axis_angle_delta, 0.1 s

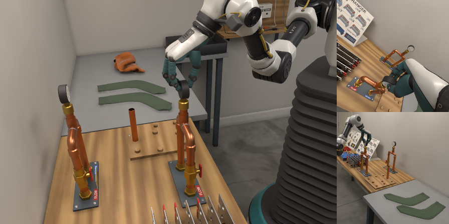R 644 -263 1134, -2 -3 -100, 83 -55 0, 16, tips 15 30 124, 21 61 126, 4 61 125, -13 56 122, -28 58 109. Base. Camera 1144 163 1447, -62 -60 -52, -68 74 -4

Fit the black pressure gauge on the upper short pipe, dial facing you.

position: 0.0 0.0 -0.2; rotation: 0.27 0.96 -0.01 0.2; gripper: 0.1; thumb: 0.0 0.8 -0.2; index: 0.0 -0.5 -0.2; middle: 0.0 -0.2 0.0; ring: 0.1 -0.2 -0.1; little: 0.0 0.1 0.0
base: 0.0 0.0 0.0
